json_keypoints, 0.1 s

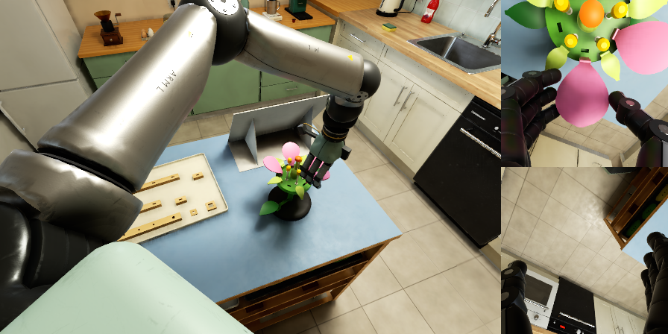R 464 -377 541, 0 0 -100, 0 100 0, 126, tips 0 -75 145, 23 74 147, 0 74 147, -23 74 147. L 618 134 236, 1 3 -100, 98 -22 0, 56, tips 0 36 145, 23 -33 146, 0 -38 147, -23 -34 146. Base. Head 34 48. Camera 123 42 776, 56 37 -74, 55 -83 0
{"right": {"points": [464.4, -377.0, 660.9, 464.1, -449.9, 540.8, 464.1, -303.8, 541.0], "thumb": [0.0, -75.3, 145.1], "index": [23.0, 73.6, 146.7], "middle": [0.0, 73.6, 146.7], "ring": [-23.0, 73.6, 146.7]}, "left": {"points": [617.8, 130.0, 355.9, 655.7, 125.1, 235.9, 581.2, 142.1, 236.0], "thumb": [0.0, 36.1, 145.1], "index": [23.0, -33.0, 146.2], "middle": [0.0, -37.9, 146.9], "ring": [-23.0, -33.9, 146.1]}, "base": [0.0, 0.0, 0.000], "head": [0.585, 0.833]}

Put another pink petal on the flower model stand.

{"right": {"points": [463.7, -376.8, 661.0, 463.6, -449.7, 540.9, 463.6, -303.6, 541.0]}, "left": {"points": [616.4, 130.3, 350.7, 647.5, 127.1, 230.9, 587.7, 140.5, 230.7], "thumb": [0.0, 33.8, 144.9], "index": [23.0, -33.3, 146.3], "middle": [0.0, -33.9, 146.7], "ring": [-23.0, -34.2, 146.1]}, "base": [0.0, 0.1, -0.001], "head": [0.587, 0.833]}
